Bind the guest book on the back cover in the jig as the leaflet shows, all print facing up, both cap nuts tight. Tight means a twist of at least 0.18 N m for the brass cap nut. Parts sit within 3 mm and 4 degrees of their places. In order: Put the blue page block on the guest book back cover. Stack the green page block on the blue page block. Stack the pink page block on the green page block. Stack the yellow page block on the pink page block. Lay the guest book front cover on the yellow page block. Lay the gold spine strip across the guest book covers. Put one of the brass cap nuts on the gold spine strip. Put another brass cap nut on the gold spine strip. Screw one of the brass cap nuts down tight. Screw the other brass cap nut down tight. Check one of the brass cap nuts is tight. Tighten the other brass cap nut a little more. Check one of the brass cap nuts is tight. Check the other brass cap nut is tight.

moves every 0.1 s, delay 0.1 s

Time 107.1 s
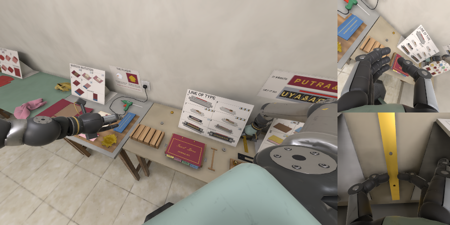C547 R641688365496600502405495530016t500482629i523594636m500515630r477595636e627565309 L448598335544560567583444495016t500518644i523484647m500484647r477484646e365548231 E474546

R505490498499504497500i500493504
R505488499499506496500i500493504
R505486500499508497500i500493504
R504486501499509497500i500493504
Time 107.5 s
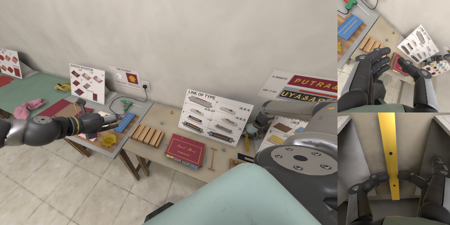C547 R643684365499600501407499536016t500482629i523587641m500515630r477589640e627563308 L448598334544560567583444495016t500518644i523484647m500484647r477484646e365548231 E474546

R503489500499507498500i500493504
hold
hold
hold
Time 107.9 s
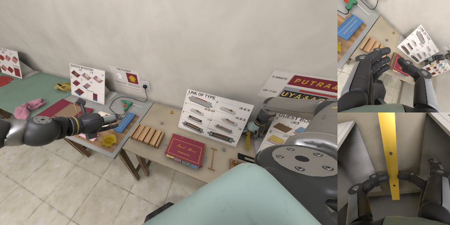C547 R644681365501600499410502544016t500482629i523580645m500515630r477589640e628562308 L448598334544560567583444495016t500518644i523484647m500484647r477484646e365548231 E474546

Ri500501499r500502498
Ri500496502r500503498
Ri500492503r500496502
Rr500492505
Ri500492503
Ri500492503r500492504
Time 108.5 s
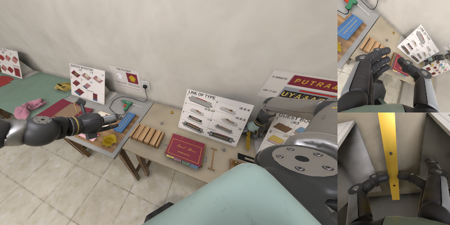C547 R644681365501600499410502544016t500482629i523573647m500515630r477585642e628562308 L448598334544560567583444495016t500518644i523484647m500484647r477484646e365548231 E474546

Ri500492503r500492504
Ri500491503r500492504
Ri500491502r500493503
hold
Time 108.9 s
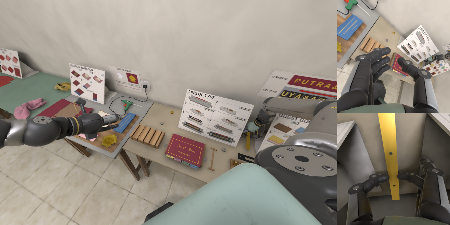C547 R644681365501600499410502544016t500482629i523565650m500515630r477573649e628562308 L448598334544560567583444495016t500518644i523484647m500484647r477484646e365548231 E474546

hold
R499498498499498500500
R499497496498496500500
R499497496498496500500
